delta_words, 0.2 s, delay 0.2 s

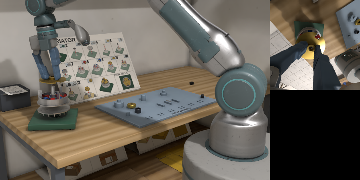R -277 286 1132, 14 99 -1, 98 -14 -11, 24. Base. Camera 460, 0 28 96, 100 -1 0

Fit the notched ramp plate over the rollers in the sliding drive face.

R down 10 near 1 close 6
